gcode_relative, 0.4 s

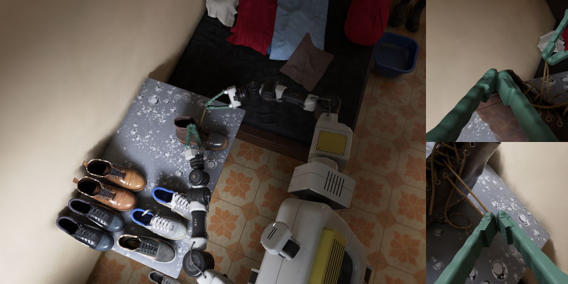R 717 -558 121, 80 56 -23, 54 -48 69, 1. L 729 -390 192, 53 -85 5, -59 -40 -70, 0. Camera 352 135 1540, 17 -34 -93, -93 -38 -4

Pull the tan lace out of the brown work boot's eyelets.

T1 G91 G1 X19.9 Y9.6 Z-31.7 A0.0 B0.0 C0.0 S0.2
T2 G91 G1 X0.0 Y-0.1 Z0.0 A0.0 B0.0 C0.0 S0.4
